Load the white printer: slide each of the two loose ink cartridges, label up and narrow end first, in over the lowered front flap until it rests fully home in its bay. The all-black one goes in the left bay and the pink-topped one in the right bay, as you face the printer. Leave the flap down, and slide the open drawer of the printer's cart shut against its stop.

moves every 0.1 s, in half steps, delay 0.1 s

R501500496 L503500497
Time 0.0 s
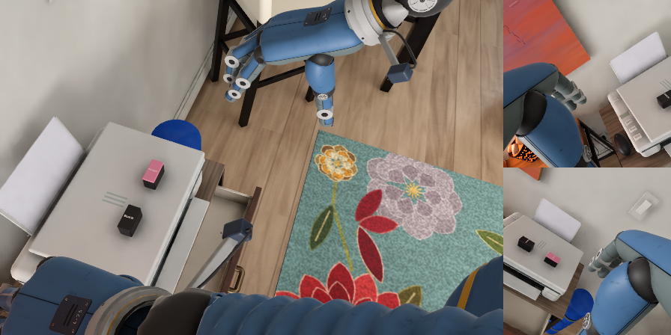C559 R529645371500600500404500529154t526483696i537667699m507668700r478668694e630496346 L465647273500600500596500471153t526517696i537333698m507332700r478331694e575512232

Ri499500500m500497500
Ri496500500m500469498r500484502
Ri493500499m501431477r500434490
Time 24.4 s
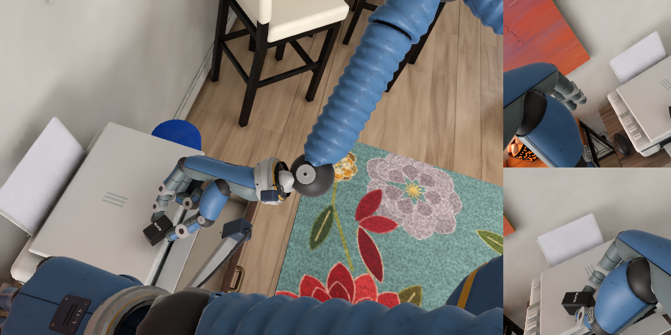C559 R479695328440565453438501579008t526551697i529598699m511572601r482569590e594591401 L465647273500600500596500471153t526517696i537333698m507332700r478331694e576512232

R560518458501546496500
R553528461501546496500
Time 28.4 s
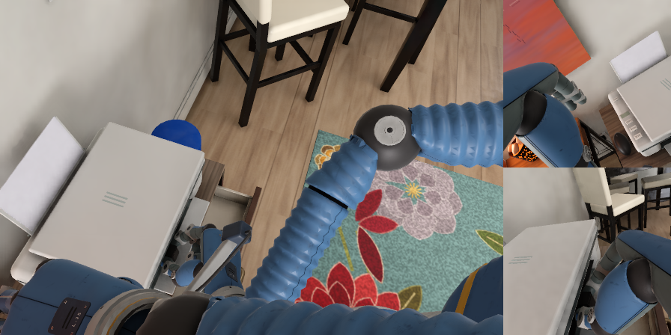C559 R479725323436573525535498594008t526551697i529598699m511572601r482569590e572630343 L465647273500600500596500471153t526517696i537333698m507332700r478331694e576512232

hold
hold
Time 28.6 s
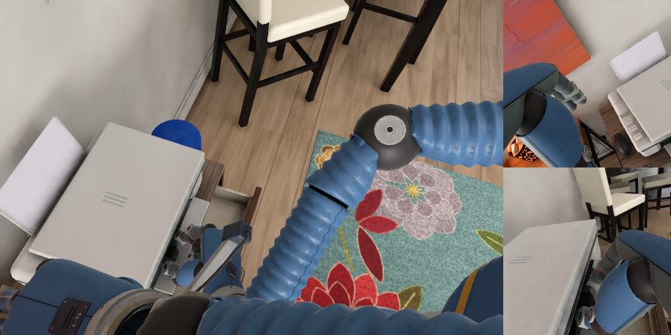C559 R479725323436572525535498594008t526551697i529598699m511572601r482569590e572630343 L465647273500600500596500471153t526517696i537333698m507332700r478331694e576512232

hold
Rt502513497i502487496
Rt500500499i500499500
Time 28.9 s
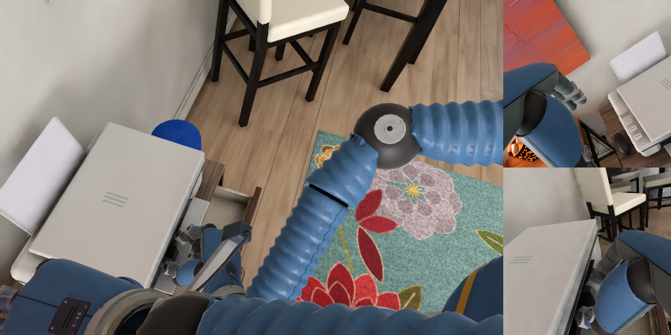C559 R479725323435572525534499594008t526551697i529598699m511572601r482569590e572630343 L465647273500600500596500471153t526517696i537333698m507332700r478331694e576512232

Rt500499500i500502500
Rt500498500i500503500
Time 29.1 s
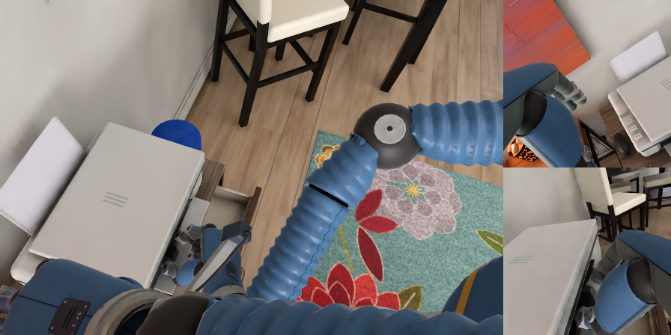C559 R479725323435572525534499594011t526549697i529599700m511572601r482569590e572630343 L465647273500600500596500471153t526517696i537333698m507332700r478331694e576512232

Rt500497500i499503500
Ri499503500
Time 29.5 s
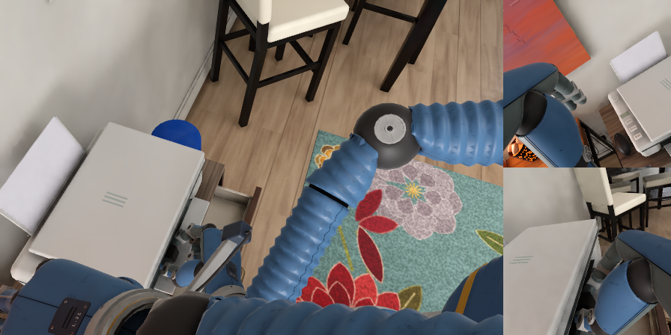C559 R479725323435572525534499594016t526546697i528603700m511572601r482569590e572630343 L465647273500600500596500471153t526517696i537333698m507332700r478331694e576512232

R509500499m500498511r500498508
R519500497503502503500i500501500m500499507r500499509
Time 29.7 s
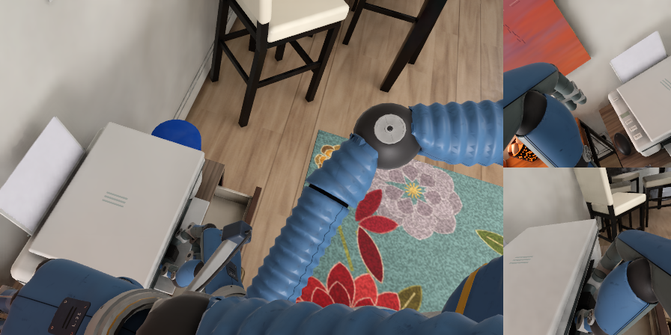C559 R479725323435572525534499594017t526545697i528605700m511572604r482567596e572630343 L465647273500600500596500471153t526517696i537333698m507332700r478331694e576512232

R533502492505502509500t500499501m499499511r500498508
R548504487509502515500m499500508r500498507
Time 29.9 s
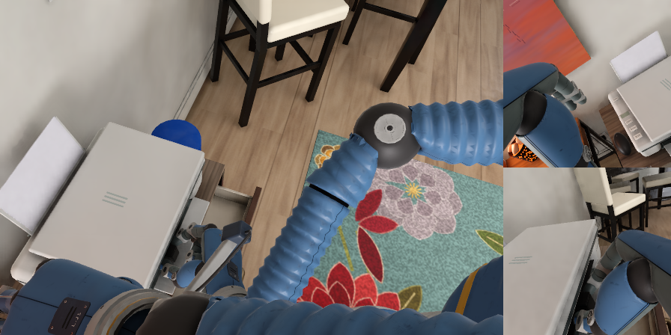C559 R480724323435572525534498594017t527545697i528605700m511570610r482566599e572630343 L465648273500600500596500471153t526517696i537333698m507332700r478331694e576512232

R556508495513504520500m499500507r500499504
R554512511514504523500
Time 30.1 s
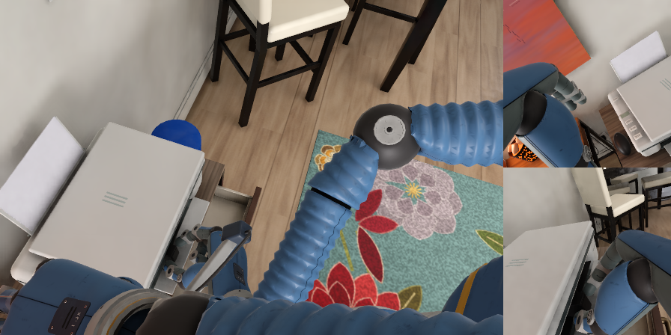C559 R483724322433569527535498594018t526544698i528606700m511570616r482565605e572630343 L465648273500600500596500471153t526517696i537333698m507332700r478331694e576512232

R543512528516506526500e513536501
R529512540516506524500m500500501
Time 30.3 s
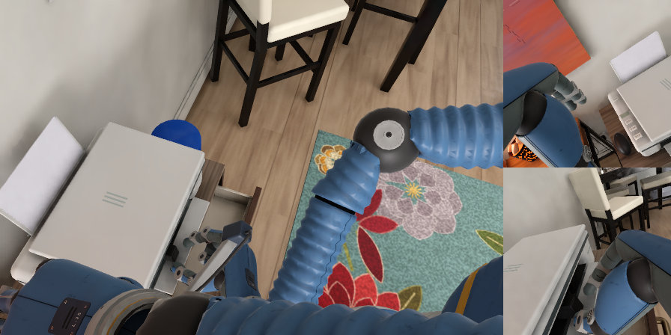C559 R488725322429563530536496593018t526544698i528606700m510570618r482564606e573633343 L465647273500600500596500471153t526517696i537333698m507332700r478331694e575512232

R515512538512504518500
R497508529508502512500
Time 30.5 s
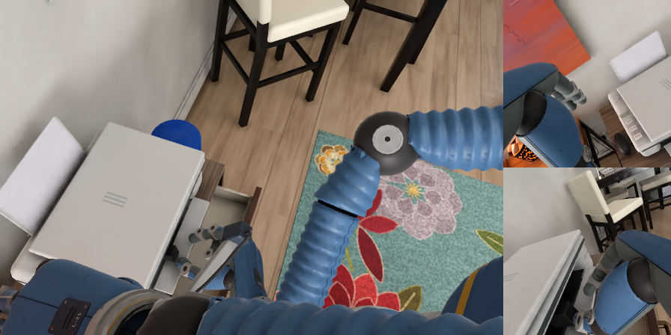C559 R490725325425557534538495593018t526544698i528606700m510570619r482565606e574636344 L465648273500600500596500471153t526517696i537333698m507332700r478331694e576512232

R483504521504502506500
R472504515
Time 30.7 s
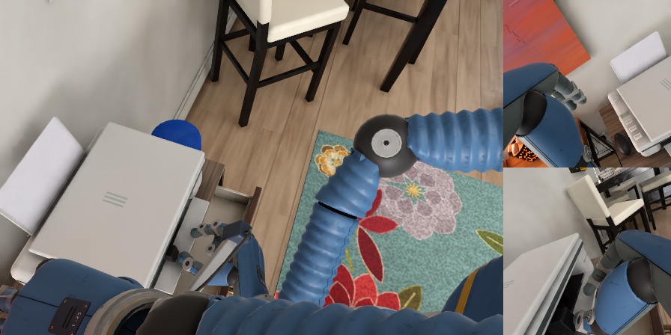C559 R490726328423552536538494592018t526544698i528606700m511569619r482565606e575638344 L465647273500600500596500471153t526517696i537333698m507332700r478331694e576512232

R469504513
R467504513
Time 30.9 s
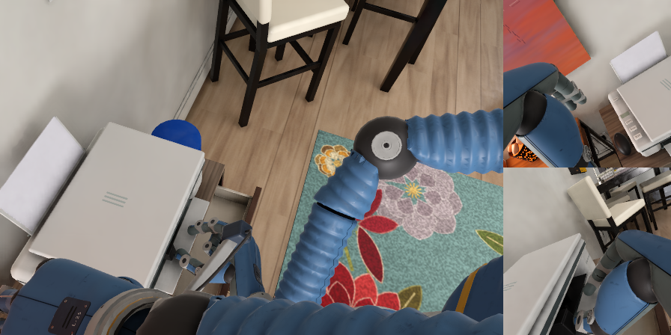C559 R487726330422551537539493592018t526544698i528606700m511569619r482565606e575638342 L465647273500600500596500471153t526517696i537333698m507332700r478331694e576512232

R470502511
R472502510
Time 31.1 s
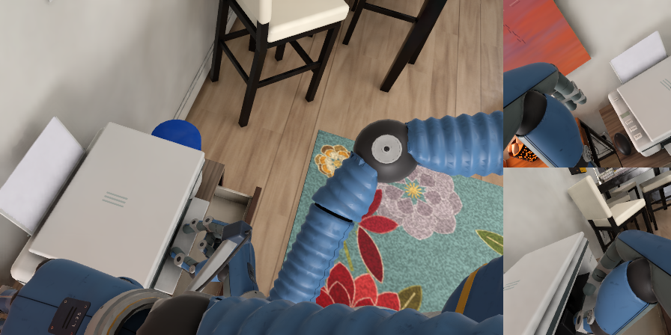C559 R485726331422551537539493592018t526544698i528606700m511569619r482565606e575638341 L465647273500600500596500471153t526517696i537333698m507332700r478331694e576512232

R477502508
R483502504
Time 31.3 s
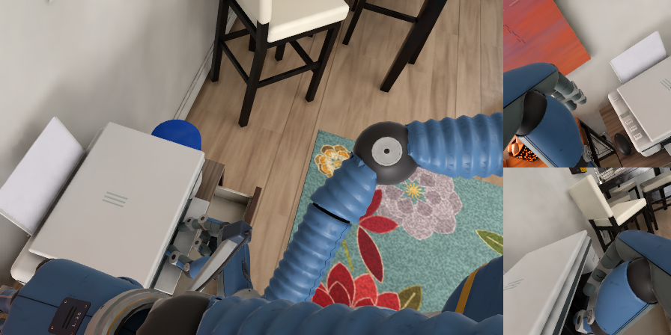C559 R482727332423551537539493592018t526544698i528606700m511569619r482565606e575638340 L465648273500600500596500471153t526517696i537333698m507332700r478331694e576512232

R490502503
Rm499501501
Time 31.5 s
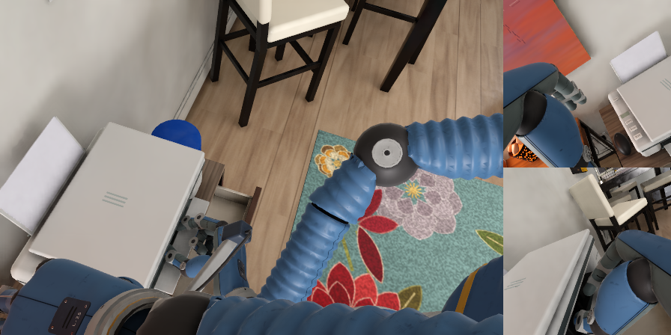C559 R480727332423551537539493592018t526544698i528606700m511569619r482565606e575638340 L465647273500600500596500471153t526517696i537333698m507332700r478331694e576512232

hold
Ri501500500
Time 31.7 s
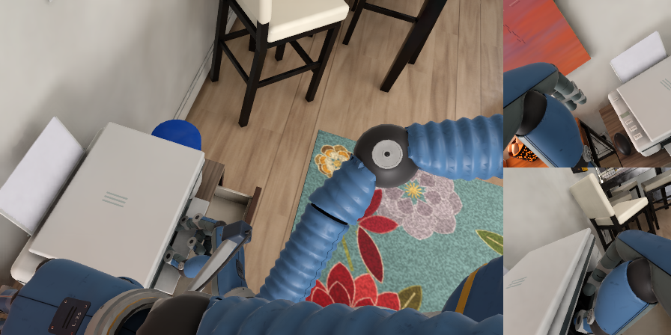C559 R480727332422551537539493592018t526544698i528606700m510570620r482565606e575638339 L465647273500600500596500471153t526517696i537333698m507332700r478331694e576512232

hold
hold
R513498499
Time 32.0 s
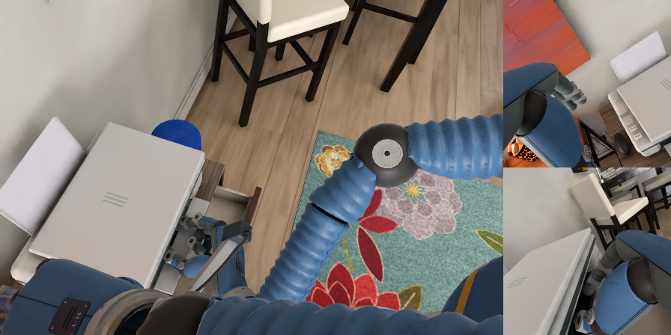C559 R480727332422551537539493592018t526544698i529606700m510570620r482565606e575638340 L465647273500600500596500471153t526517696i537333698m507332700r478331694e576512232

R526494493
R546490488
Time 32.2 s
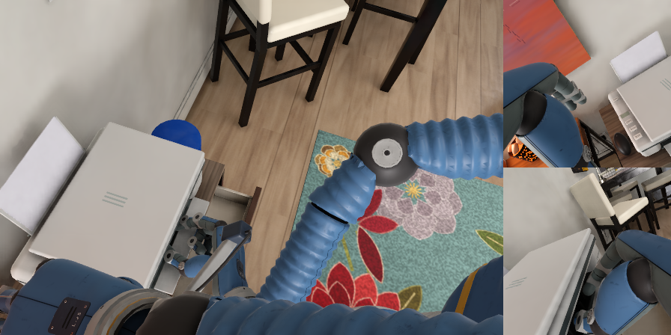C559 R481726332422551537539493592018t526544698i529606700m510570620r482565606e574638340 L465648273500600500596500471153t526517696i537333698m507332700r478331694e576512232

R561490482497498501500
R581498477495492502500m499500500
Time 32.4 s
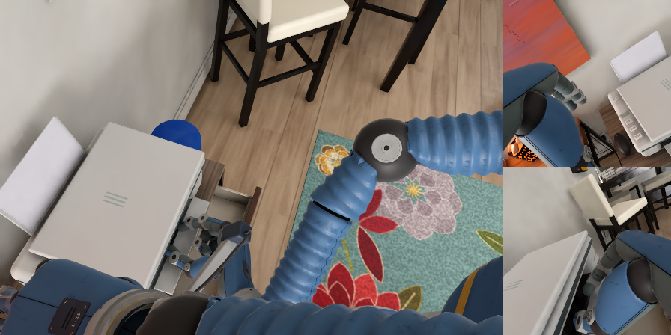C559 R484726331422551536539494592018t526544698i529606700m510570620r482565606e574637341 L465648273500600500596500471153t526517696i537333698m507332700r478331694e576512232

R594508471492486503500
R604522467488478504500e515502564
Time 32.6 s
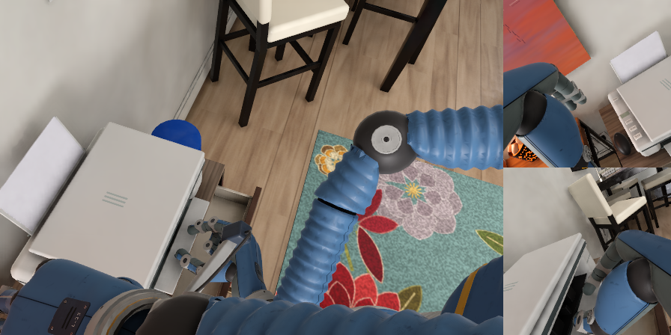C559 R493725328420552531535496594018t526544698i530606700m509570620r482565606e575636347 L465647273500600500596500471153t526517696i537333698m507332700r478331694e576512232

R611530465485474505500m499500500
R616534465481470505500i501500500
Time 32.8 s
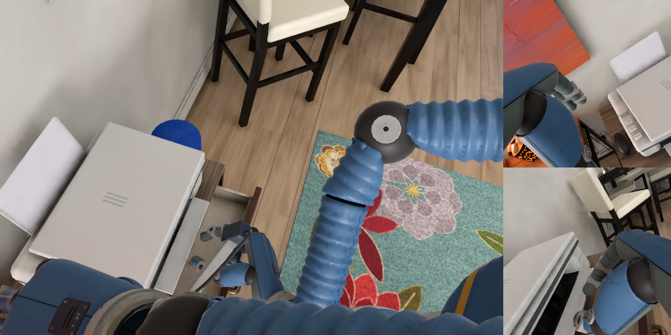C559 R502727324418552523528501596018t526544698i530606700m509570620r482565606e576637353 L465647273500600500596500471153t526517696i537333698m507332700r478331694e575512232

R616536463481468505500
R617538461481468505500
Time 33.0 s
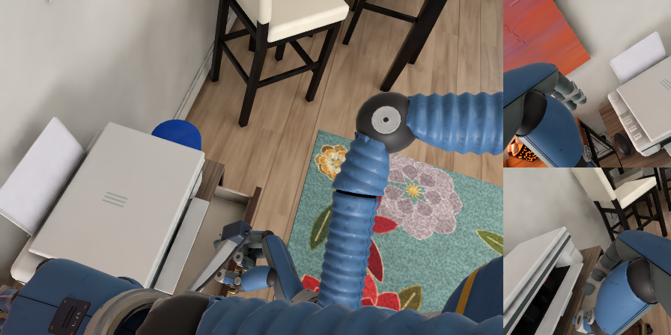C559 R509729321416552515521505598018t526544698i530606700m508570620r482565606e577637356 L465647273500600500596500471153t526517696i537333698m507332700r478331694e575512232

R613542461481468503500i501500500
R596552470481468503500m499500500
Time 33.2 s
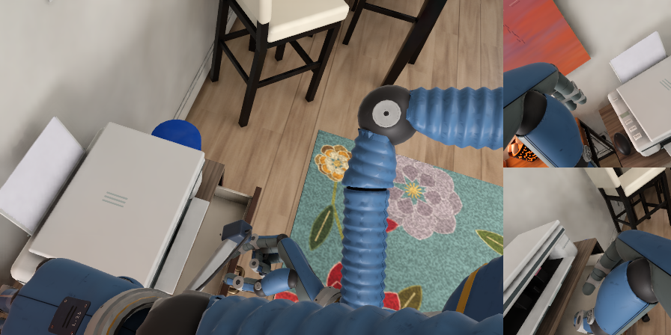C559 R520733317414550501509512599018t526544698i531605700m508570620r482565606e580639362 L465647273500600500596500471153t526517696i537333698m507332700r478331694e575512232

R571566479481468503500i501500500
R542584493481470503500
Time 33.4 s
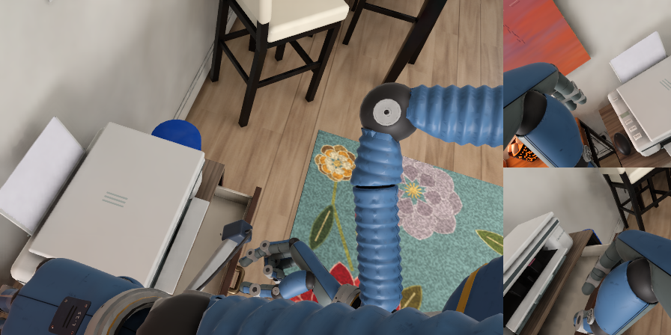C559 R527738314413549491499518598018t526544698i532605700m508570620r482565606e582641365 L465647273500600500596500471153t526517696i537333698m507332700r478331694e575512232

R517594500481470503500i501500500
R504584506484476502500
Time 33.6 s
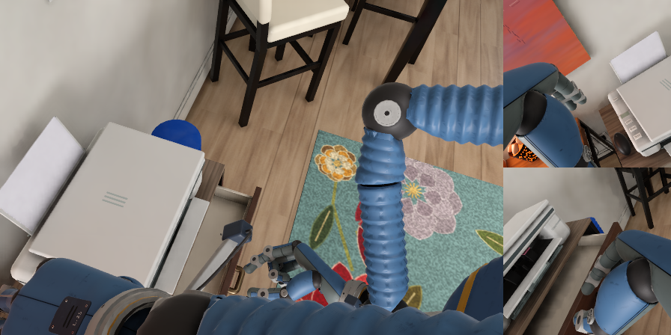C559 R529745313414546481490523597018t526544698i533605700m507570620r482565606e584643367 L465647273500600500596500471153t526517696i537333698m507332700r478331694e575512232

R501566507489480500500m499500500
R502538505
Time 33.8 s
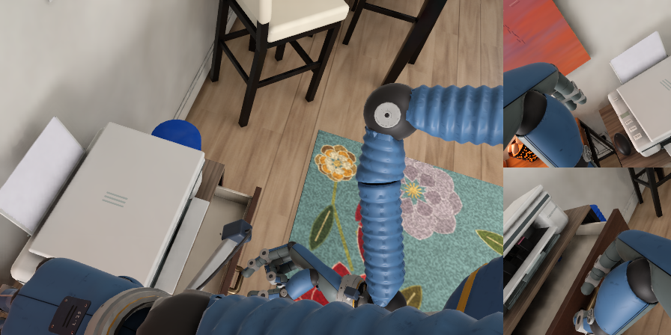C559 R528751313414544473484527595018t526544698i533605700m507570620r482565606e586645369 L465648273500600500596500471153t526517696i537333698m507332700r478331694e575512232

R503520503497494497500
hold
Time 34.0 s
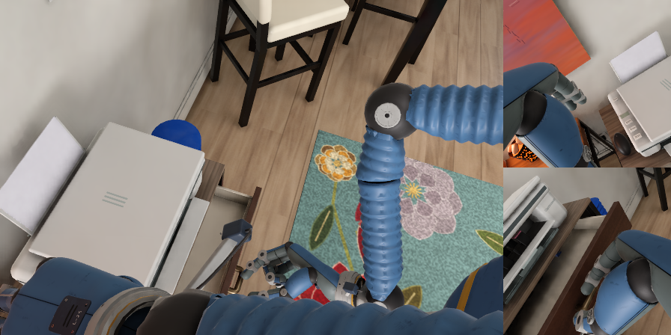C559 R529753313415544471482527594018t526544698i533605700m507570620r482565606e586645370 L465647273500600500596500471153t526517696i537333698m507332700r478331694e575512232

hold
Ri500501500
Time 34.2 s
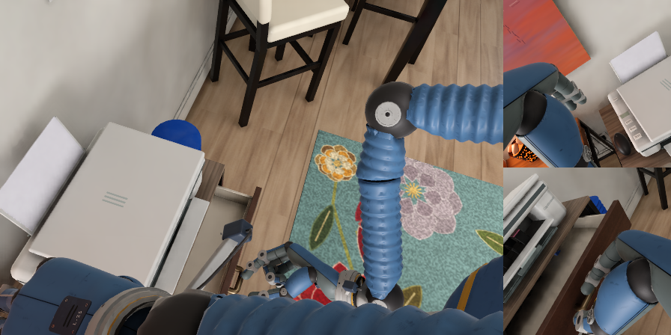C559 R529753314416545470482528594018t526544698i533605700m507570620r482565606e586645370 L465647273500600500596500471153t526517696i537333698m507332700r478331694e575512232

Rm499500500
Ri501501500
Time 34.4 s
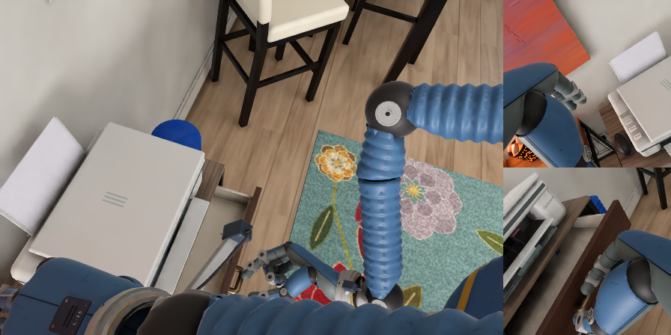C559 R529754314416545470482528594018t526544698i534605700m506570620r482565606e586645370 L465647273500600500596500471153t526517696i537333698m507332700r478331694e575512232

R500500500
R496500500
R488500502
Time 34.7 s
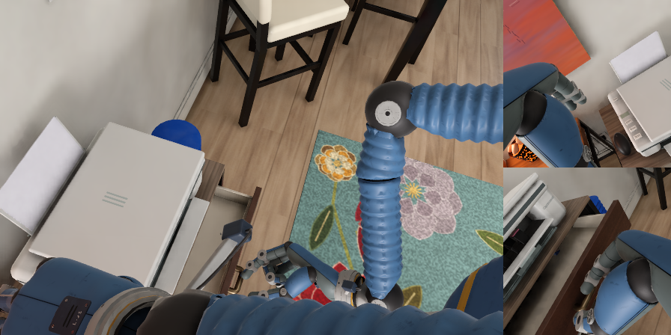C559 R529753314416545470482528594018t526544698i535606700m506570620r482565606e586645370 L465647273500600500596500471153t526517696i537333698m507332700r478331694e575512232

R476500505m499500500
R466500510
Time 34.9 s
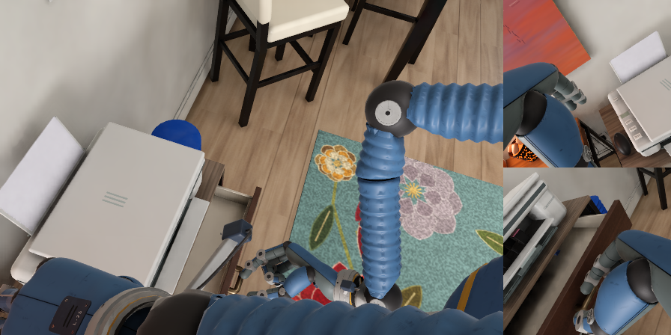C559 R528753314416545470482528594018t526544698i535606700m506570620r482565606e586645370 L465647273500600500596500471153t526517696i537333698m507332700r478331694e575512232

R454500514
R446502517i501500500
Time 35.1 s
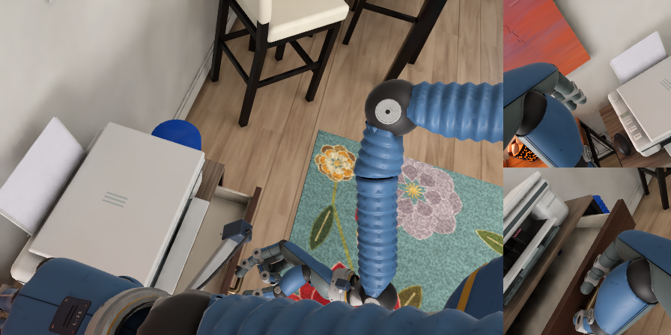C559 R524754315416545470482528594017t526544698i535604700m505570620r482565606e586643371 L465647273500600500596500471153t526517696i537333698m507332700r478331694e575512232

R434500519i500502501m499500500
R429500521i499502501
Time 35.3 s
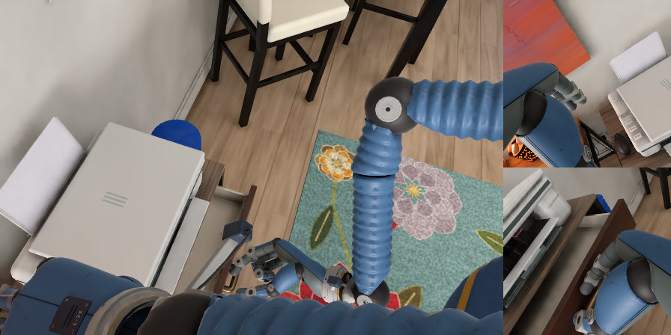C559 R520754316416545471482528594017t526544698i535604700m505570620r482565606e585643371 L465647273500600500596500471153t526517696i537333698m507332700r478331694e575512232

R428498523m499500500
R428500523i498502500m499500500
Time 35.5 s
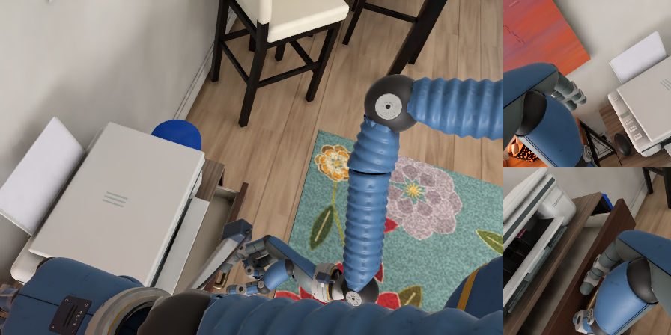C559 R514754318416545470482528594017t526544698i535604700m505570620r482565606e585641371 L465647273500600500596500471153t526517696i537333698m507332700r478331694e575512232

R431500522i497502500m498500500
R433500521e494482504
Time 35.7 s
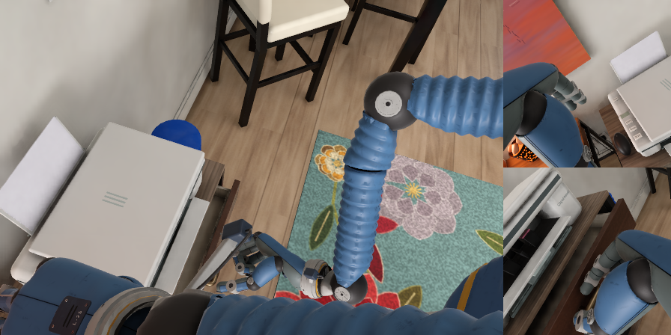C559 R508754320416545470482528594017t526544698i535604700m505570620r482565606e584640371 L465647273500600500596500471153t526517696i537333698m507332700r478331694e575512232

R444500516i496503500e495486502
R454500514e496490500
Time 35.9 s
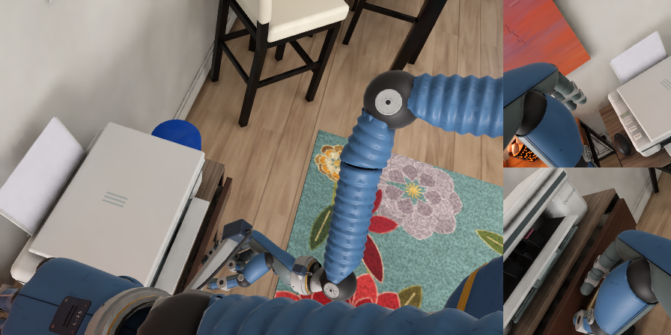C559 R502754321416545470482528594017t526544698i534604700m504570620r482565606e583639371 L465647273500600500596500471153t526517696i537333698m507332700r478331694e575512232

R465500512i495504500
R473500508i494505501
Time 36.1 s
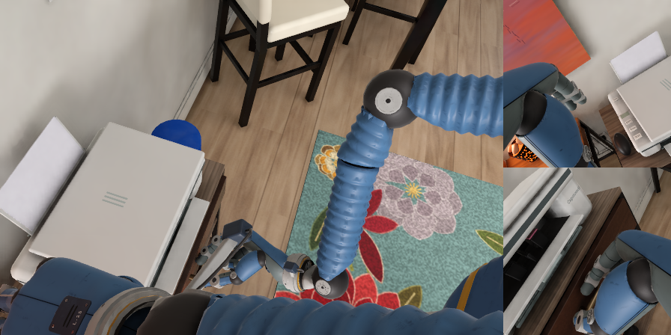C559 R498754323416545470482528594017t526544698i534603699m504570619r482565606e583638371 L465647273500600500596500471153t526517696i537333698m507332700r478331694e575512232

R480500507i493505501
R485500505i493505500
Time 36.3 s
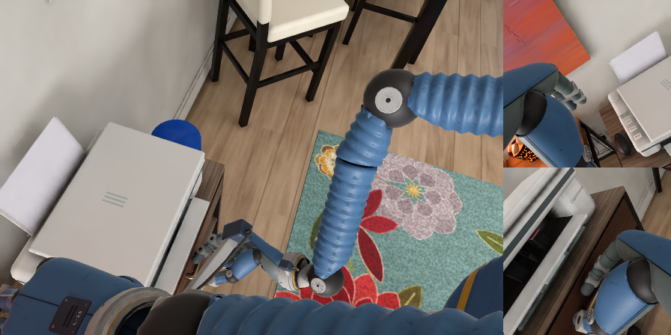C559 R496753323416545470482528594017t526544698i533604700m504569619r482565606e583638371 L465647273500600500596500471153t526517696i537333698m507332700r478331694e575512232

Ri493505500
Ri492506500
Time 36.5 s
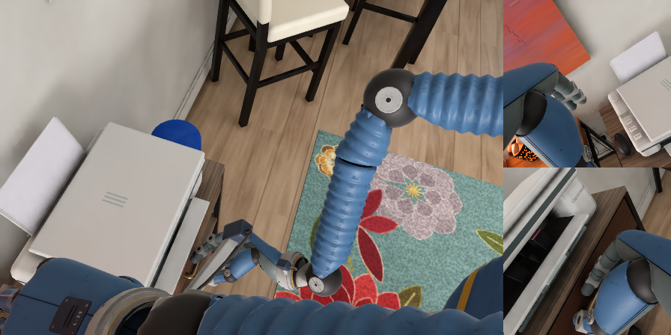C559 R495753324416545470482528594016t526544698i532603699m505569618r482565606e583637371 L465647273500600500596500471153t526517696i537333698m507332700r478331694e575512232

hold
Ri492508501
hold
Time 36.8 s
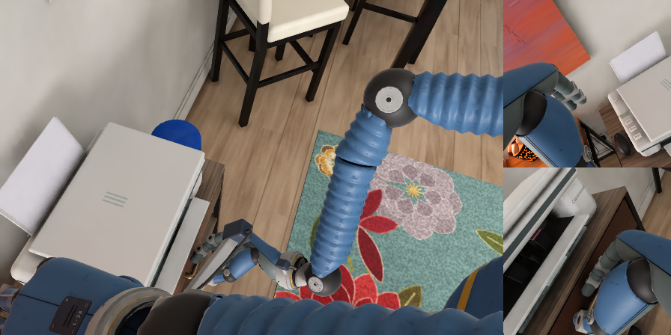C559 R495753324416545471482528594016t526544698i531603699m505568618r482565606e583637371 L465647273500600500596500471153t526517696i537333698m507332700r478331694e575512232

Ri492509501
R503502499t500492500i489518500
R513500494t500489500i487524499
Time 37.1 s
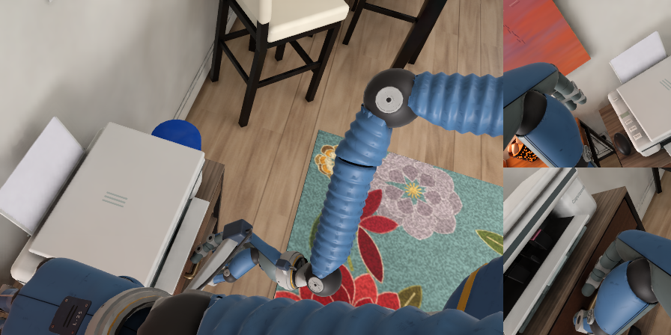C559 R495753324416545471482528594016t526544698i531603699m505568618r482565606e583637371 L465647273500600500596500471153t526517696i537333698m507332700r478331694e575512232

R534498490i486525499
R560492485i486519498
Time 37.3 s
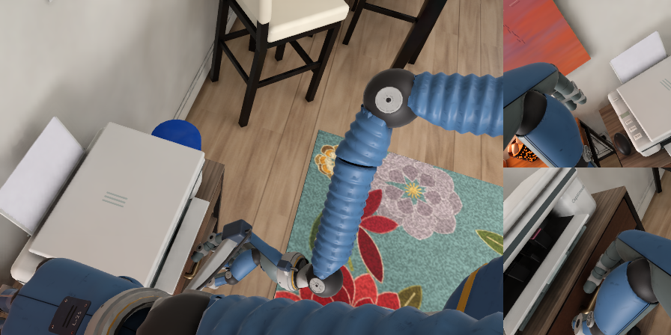C559 R497753323416545471482528594036t526534698i526625700m504567616r482565606e583637371 L465648273500600500596500471153t526517696i537333698m507332700r478331694e575512232

R583488477m499502502
R605486469i492497498
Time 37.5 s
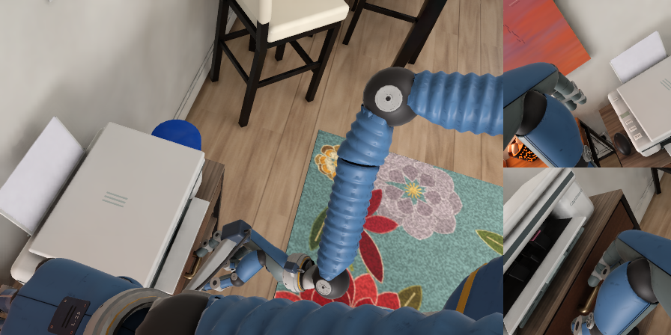C559 R501752322416545471482528594041t526534698i524633699m503568617r482565606e583637371 L465648273500600500596500471153t526517696i537333698m507332700r478331694e575512232

R609476464i506486501
R612470463i509484501
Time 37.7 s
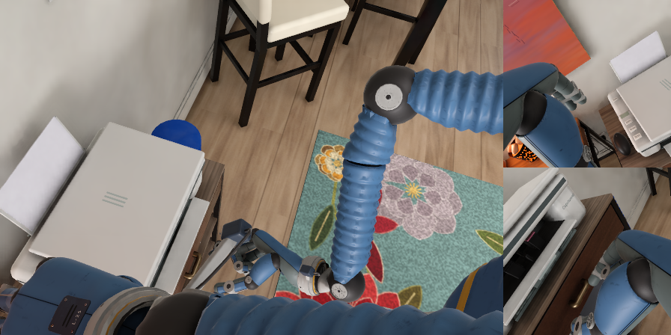C559 R510750320416546471482528594041t526533698i525632699m503568617r482565606e583637372 L465647273500600500596500471153t526517696i537333698m507332700r478331694e575512232

R600472465i509486501
R581478470i506491500
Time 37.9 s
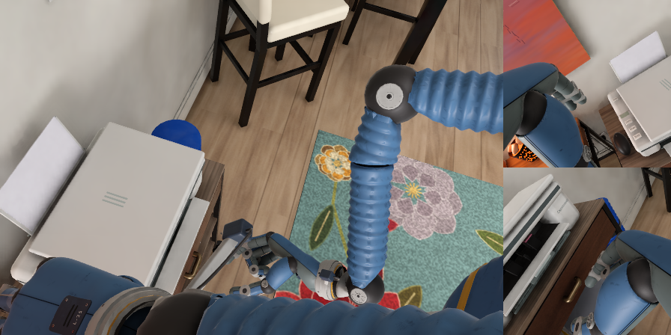C559 R519748317416546471482528594037t526533698i532623700m503568617r482565606e584637373 L465647273500600500596500471153t526517696i537333698m507332700r478331694e575512232

R556486479
Rm500501502
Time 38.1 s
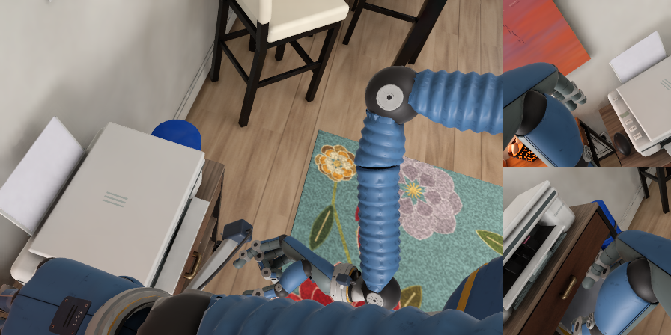C559 R525746315416546471482528594035t526533698i536619700m503568617r482565606e584638373 L465647273500600500596500471153t526517696i537333698m507332700r478331694e575512232

Rm500501502
Ri499499500
